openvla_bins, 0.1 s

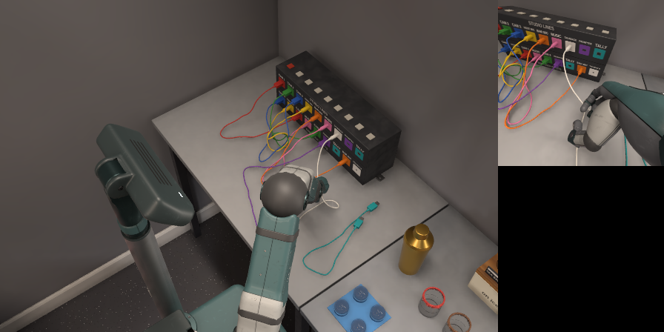R 177 82 1696, -36 29 89, 86 -27 44, 11, tips 17 29 107, 18 65 108, 6 44 74. Base. Camera 1497, -6 -62 -78

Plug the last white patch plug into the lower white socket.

121 139 127 124 125 90 29 128 128 128 128 128 128 128 128 128 128 128 128
